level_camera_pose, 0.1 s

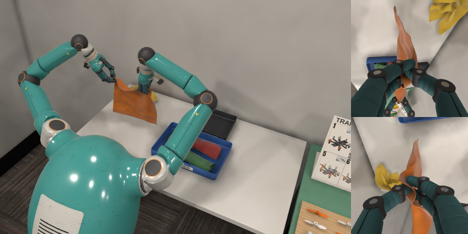R -91 892 1272, -4 94 35, -46 29 -84, 0, tips 0 -4 146, 12 3 146, -12 4 148. L -250 887 1337, 55 83 10, 26 -28 92, 0, tips 0 1 144, 12 2 145, -12 -3 147. Base. Camera 1163, 3 64 77, 100 -5 0
R477723568496594535454529416000t500500500i500500500m500500500 L438722584555583510526472592000t500500500i500500500m500500500 B500500500

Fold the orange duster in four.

R477723568498594535455530416000t500527482i500480489m500477487 L437722584554583510526472592000t500478485i500517490m500521488
